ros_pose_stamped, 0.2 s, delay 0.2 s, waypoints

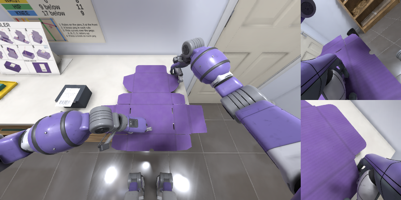R 611 -159 40, -32 -12 -94, 88 32 -35, 37, tips 15 11 113, 15 82 114, 6 44 74, -10 40 66. L 312 55 -6, 17 2 -99, -8 100 1, 26, tips 17 -18 106, 16 -75 108, 6 -44 74, -10 -40 66. Base. Head 0 56. Camera 159 0 491, 56 0 -83, 0 -100 0
right_pose: {position: {x: 0.6115, y: -0.1585, z: 0.0402}, orientation: {x: -0.566, y: -0.805, z: 0.146, w: 0.099}}
right_gripper: {position: 0.0370}
right_thumb: {thumb_x: 0.0152, thumb_y: 0.0111, thumb_z: 0.1126}
right_index: {index_x: 0.0147, index_y: 0.0824, index_z: 0.1135}
right_middle: {middle_x: 0.0059, middle_y: 0.0438, middle_z: 0.0740}
right_ring: {ring_x: -0.0098, ring_y: 0.0402, ring_z: 0.0661}
left_pose: {position: {x: 0.3116, y: 0.0548, z: -0.0060}, orientation: {x: -0.038, y: 0.996, z: 0.007, w: 0.086}}
left_gripper: {position: 0.0258}
left_thumb: {thumb_x: 0.0166, thumb_y: -0.0183, thumb_z: 0.1065}
left_index: {index_x: 0.0162, index_y: -0.0746, index_z: 0.1080}
left_middle: {middle_x: 0.0062, middle_y: -0.0436, middle_z: 0.0742}
left_ring: {ring_x: -0.0098, ring_y: -0.0403, ring_z: 0.0663}
base: {forward: 0.0000, left: 0.0000, turn_left: 0.000}
head: {pan: 0.001, tilt: 0.978}

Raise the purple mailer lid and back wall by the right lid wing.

right_pose: {position: {x: 0.6104, y: -0.1585, z: 0.0442}, orientation: {x: -0.571, y: -0.802, z: 0.145, w: 0.099}}
right_gripper: {position: 0.0372}
right_thumb: {thumb_x: 0.0151, thumb_y: 0.0116, thumb_z: 0.1124}
right_index: {index_x: 0.0143, index_y: 0.0838, index_z: 0.1144}
right_middle: {middle_x: 0.0058, middle_y: 0.0430, middle_z: 0.0740}
right_ring: {ring_x: -0.0098, ring_y: 0.0404, ring_z: 0.0659}
left_pose: {position: {x: 0.3254, y: 0.0610, z: 0.0171}, orientation: {x: -0.033, y: 0.991, z: 0.009, w: 0.129}}
left_gripper: {position: 0.0268}
left_thumb: {thumb_x: 0.0162, thumb_y: -0.0181, thumb_z: 0.1063}
left_index: {index_x: 0.0162, index_y: -0.0760, index_z: 0.1077}
left_middle: {middle_x: 0.0062, middle_y: -0.0436, middle_z: 0.0736}
left_ring: {ring_x: -0.0099, ring_y: -0.0395, ring_z: 0.0664}
base: {forward: 0.0002, left: 0.0000, turn_left: 0.000}
